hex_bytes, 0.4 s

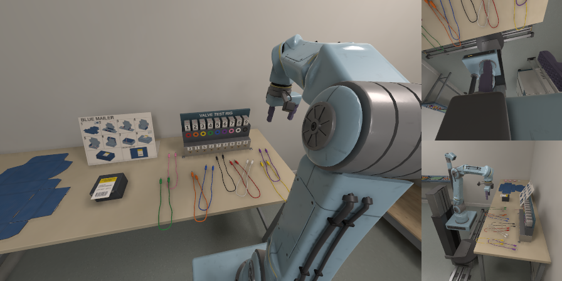R 219 247 455, 0 100 0, 99 0 17, 72. Base. Camera 671, 0 61 79, 100 0 0

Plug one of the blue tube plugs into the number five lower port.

8427A58807FB81C81C8E48007FB800
